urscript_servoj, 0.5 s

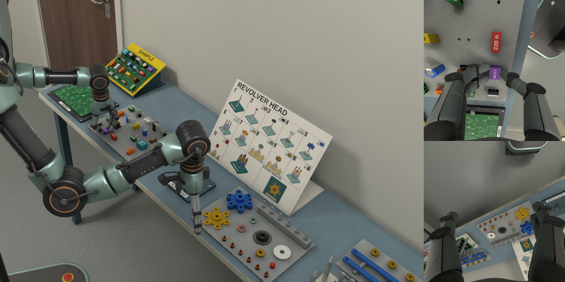R joints 21 21 93 21 -114 -89, 509 -358 243, 0 0 -100, 0 100 0, 126, tips 0 -75 146, 12 74 147, -12 74 147. L joints -8 11 90 9 -80 26, 374 307 18, 3 2 -100, -90 -43 -4, 17, tips 0 18 146, 12 -15 147, -12 -16 147. Torso joints 926. Base. Camera 229 -1244 1245, 27 72 -64, 95 -30 6
servoj([0.3742, 0.3669, 1.6168, 0.3746, -1.9883, -1.5527]) # right
rq_move(0) # right
set_thumb([0.000, -0.075, 0.146]) # right
set_index([0.012, 0.074, 0.147]) # right
set_middle([-0.012, 0.074, 0.147]) # right
servoj([-0.1383, 0.1848, 1.5637, 0.1640, -1.3890, 0.4462]) # left
rq_move(221) # left
set_thumb([0.000, 0.018, 0.146]) # left
set_index([0.012, -0.015, 0.147]) # left
set_middle([-0.012, -0.016, 0.147]) # left
set_torso([0.926])
set_base([0.000, 0.000, 0.0000])

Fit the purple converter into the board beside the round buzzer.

servoj([0.3749, 0.3649, 1.6175, 0.3723, -1.9896, -1.5527]) # right
servoj([-0.1461, 0.2983, 1.6662, 0.2738, -1.4794, 0.4739]) # left
rq_move(254) # left
set_thumb([0.000, 0.009, 0.142]) # left
set_index([0.012, -0.008, 0.145]) # left
set_middle([-0.012, -0.010, 0.144]) # left
set_base([0.000, 0.000, -0.0005])
